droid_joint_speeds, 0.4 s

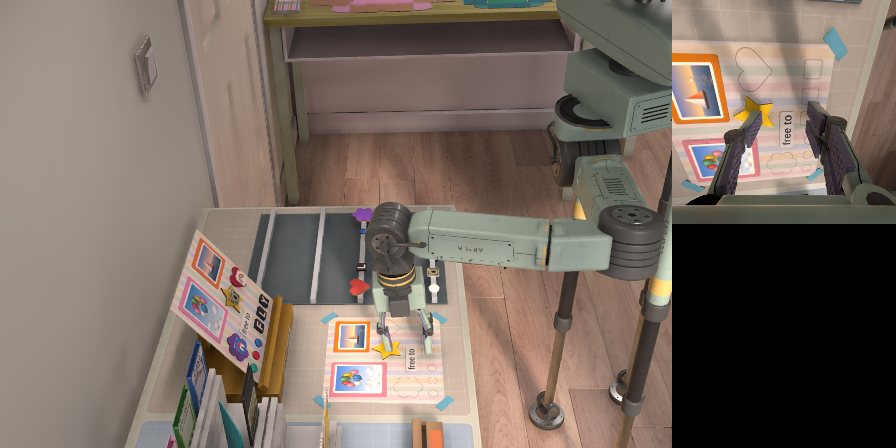R joints -72 101 88 105 77 95 79, 664 168 21, -10 4 -99, -92 36 11, 57. Torso joints 558. Base. Camera 1050 1100 1031, -22 -77 -60, -95 32 -6

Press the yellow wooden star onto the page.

[0.00, -0.01, 0.01, 0.00, 0.01, -0.01, 0.00, 0.53, 0.000, 0.000, 0.000, 0.000]
